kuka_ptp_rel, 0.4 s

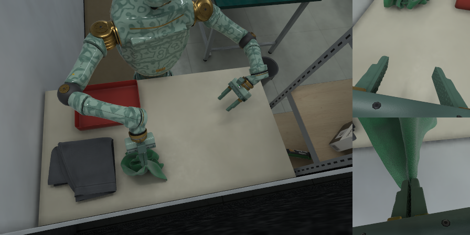R joints 99 45 -81 96 -154 94 28, 660 -265 250, 64 -12 -76, 10 99 -8, 3. L joints 54 51 -32 103 126 -89 -36, 525 198 202, 17 -75 -64, -96 0 -27, 71. Torso joints 273. Base. Camera 836 -250 1136, -32 19 -93, 38 92 6

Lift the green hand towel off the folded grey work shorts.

R: PTP_REL {A1 11.04, A2 -2.88, A3 -6.17, A4 4.90, A5 0.82, A6 5.15, A7 -0.12}
R: GRIP(3.4)
L: PTP_REL {A1 -0.35, A2 -0.14, A3 -0.01, A4 -0.20, A5 -0.22, A6 0.13, A7 -0.33}
SET_torso({t1 2.3})
